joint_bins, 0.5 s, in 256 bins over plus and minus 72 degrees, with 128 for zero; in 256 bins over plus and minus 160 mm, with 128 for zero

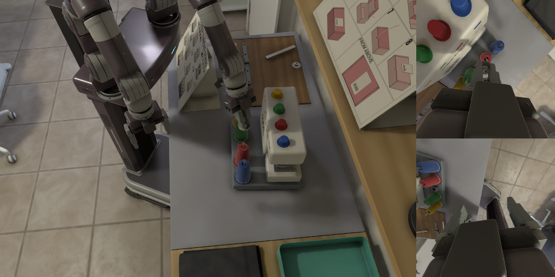R joints 33 -12 30 121 0 41 7, 275 -329 377, 0 0 -100, -64 -76 0, 94. L joints -34 33 28 76 0 20 0, 502 -110 277, 30 -20 -93, -56 -83 0, 16. Torso joints 824. Base. Camera 696 -778 1226, -25 49 -83, 92 39 -5

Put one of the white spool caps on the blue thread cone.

128 128 128 128 128 128 128 255 121 166 114 92 126 139 130 31 128 128 128 128
